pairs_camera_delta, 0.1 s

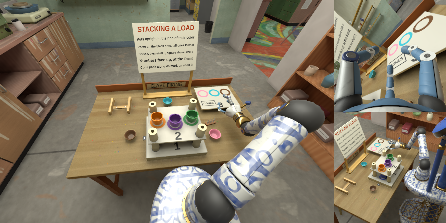R 375 -72 859, -20 -66 73, 21 69 69, 57, tips 0 -36 146, 31 18 146, -32 18 146. Base. Head -6 49. Camera 738, 0 -66 -75

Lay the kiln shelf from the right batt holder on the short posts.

position x=+19 y=+8 z=+1 rotation rx=-1.2 ry=-3.1 rz=+11.1 grip=-1 thumb thumb_x=+0 thumb_y=+0 thumb_z=+0 index index_x=+0 index_y=+0 index_z=+0 middle middle_x=+0 middle_y=+0 middle_z=+0 | base forward=+0 left=+0 turn_left=+0.0
